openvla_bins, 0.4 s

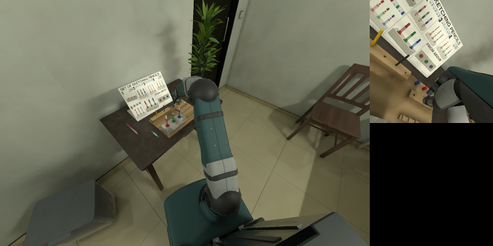R -54 -161 970, 17 51 84, -51 -69 52, 0, tips 15 37 124, 16 56 125, 6 44 67. Base. Camera 728, 0 -66 -75

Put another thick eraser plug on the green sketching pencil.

115 151 61 130 120 123 0 128 132 127 129 124 126 128 129 126 128 128 128
